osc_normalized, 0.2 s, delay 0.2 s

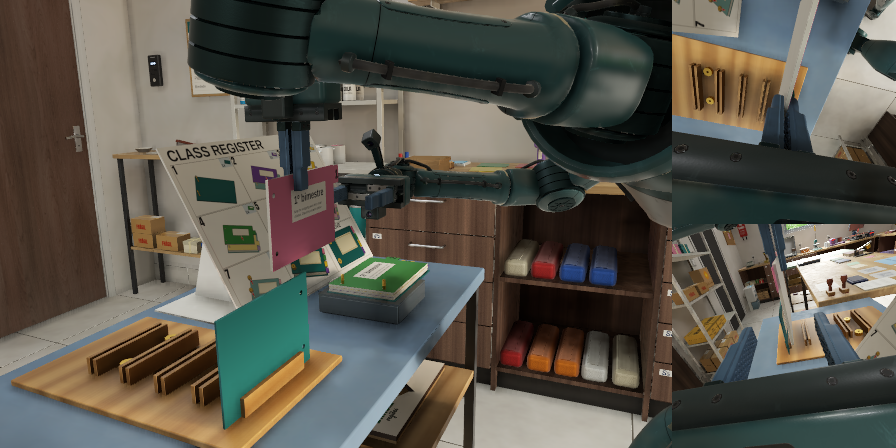R 437 160 180, -31 95 0, 95 31 1, 64. L 394 299 230, 0 0 -100, -95 -31 0, 3. Base. Camera -121 743 322, 69 -69 -22, -71 -70 -3

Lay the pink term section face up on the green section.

[-0.045, 0.135, 0.004, 0.001, 0.002, 0.003, 0.75, 0.000, 0.000, 0.000, 0.000, 0.000, 0.000, 1.00, 0.000, 0.000, 0.000]
